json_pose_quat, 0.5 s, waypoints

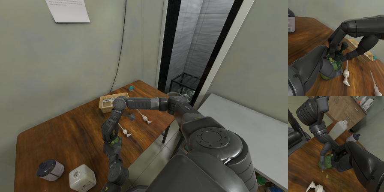R 398 -123 122, -1 0 -100, -15 99 0, 19, tips 16 31 124, 21 64 126, 3 64 126, -13 57 121, -28 59 109. L 411 -137 76, 56 -71 -42, -79 -61 0, 39, tips 17 -17 124, 21 -70 125, 4 -73 126, -13 -77 121, -27 -88 110. Base. Head -42 38. Camera 66 -60 674, 57 -53 -63, -67 -74 1
{"right": {"position": [0.398, -0.123, 0.122], "rotation": [0.003, 0.075, -0.997, -0.001], "gripper": 0.019, "thumb": [0.016, 0.031, 0.124], "index": [0.021, 0.064, 0.126], "middle": [0.003, 0.064, 0.126], "ring": [-0.013, 0.057, 0.121], "little": [-0.028, 0.059, 0.109]}, "left": {"position": [0.411, -0.137, 0.076], "rotation": [0.235, 0.757, -0.372, 0.484], "gripper": 0.039, "thumb": [0.017, -0.017, 0.124], "index": [0.021, -0.070, 0.125], "middle": [0.004, -0.073, 0.126], "ring": [-0.013, -0.077, 0.121], "little": [-0.027, -0.088, 0.110]}, "base": [0.000, 0.000, 0.000], "head": [-0.732, 0.664]}

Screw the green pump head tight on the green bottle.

{"right": {"position": [0.400, -0.124, 0.123], "rotation": [0.002, 0.072, -0.997, 0.000], "gripper": 0.025, "thumb": [0.016, 0.027, 0.123], "index": [0.021, 0.068, 0.125], "middle": [0.003, 0.068, 0.126], "ring": [-0.013, 0.060, 0.121], "little": [-0.028, 0.062, 0.109]}, "left": {"position": [0.410, -0.136, 0.075], "rotation": [0.233, 0.758, -0.368, 0.486], "gripper": 0.024, "thumb": [0.017, -0.044, 0.118], "index": [0.020, -0.055, 0.122], "middle": [0.004, -0.064, 0.123], "ring": [-0.012, -0.072, 0.121], "little": [-0.028, -0.089, 0.110]}}
